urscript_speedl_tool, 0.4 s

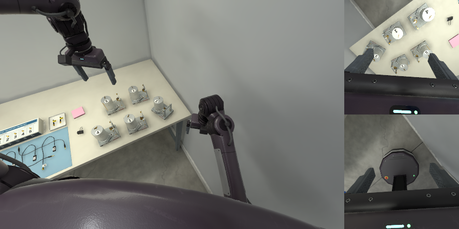R 134 589 294, 0 100 0, 98 0 -18, 110. L -288 379 425, 0 100 0, -98 0 18, 110. Camera 830, 0 83 56, 100 0 0

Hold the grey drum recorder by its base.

speedl(in_tool([0.022, -0.003, 0.001, 0.00, 0.04, -0.02]), a=5) # right
rq_move(0) # right
speedl(in_tool([0.001, 0.000, 0.000, 0.00, 0.00, 0.00]), a=5) # left
rq_move(0) # left
